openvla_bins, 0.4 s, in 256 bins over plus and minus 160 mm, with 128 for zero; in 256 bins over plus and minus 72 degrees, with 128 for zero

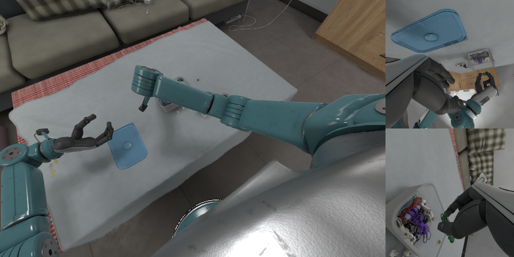R -109 -181 601, 46 7 88, -58 -73 36, 6, tips 17 32 124, 18 61 126, 6 45 62. L -312 -22 477, 63 -77 -4, -62 -47 -63, 36, tips 15 -21 124, 21 -72 125, 4 -72 125. Camera 566, 0 -44 -90

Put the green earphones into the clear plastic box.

130 145 155 128 128 128 0 128 128 128 128 128 128 128 128 128 128 128 128 128 128 128 96 128 128 128 128 128 128 128 128 128
